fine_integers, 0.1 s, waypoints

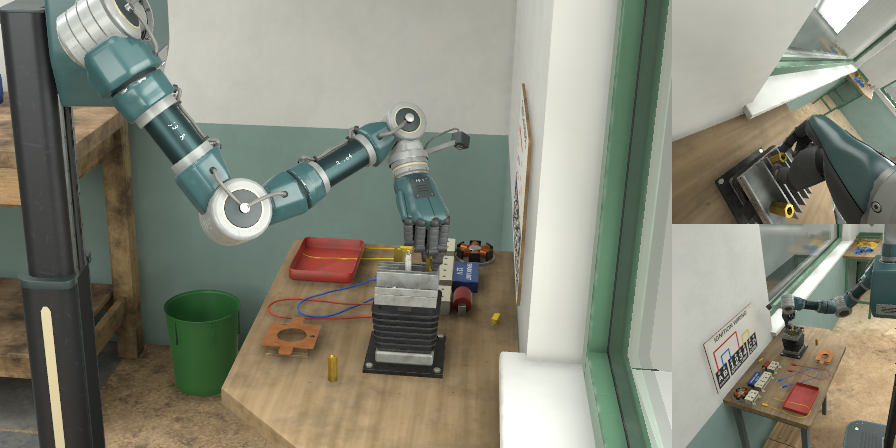R 573 -138 182, 1 1 -100, 34 -94 -1, 8, tips 15 30 124, 15 64 125, 6 43 74, -10 40 65, -21 39 60. Base. Camera 474 -1678 829, -3 93 -36, 100 4 0
57347,-13842,18168,-30827,-5370,-142,843,1527,3018,12387,1536,6415,12512,601,4306,7379,-958,4031,6497,-2139,3894,5957,0,0,0

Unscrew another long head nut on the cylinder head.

57336,-13902,18108,-30966,-4874,-37,803,1510,3000,12389,1521,6397,12505,664,4328,7361,-959,4038,6570,-2069,3897,5873,-5,-12,-9
